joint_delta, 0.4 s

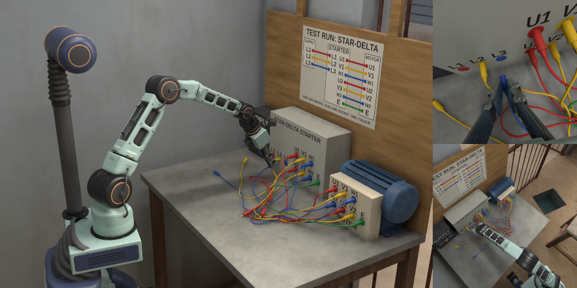R joints -30 36 -14 83 8 32 4, 691 220 76, 48 10 -87, 18 -98 -1, 12. Torso joints 213. Base. Camera -121 -1508 949, 29 87 -38, 95 -32 -1

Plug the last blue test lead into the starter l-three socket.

R512540497427502537509488 B500500500
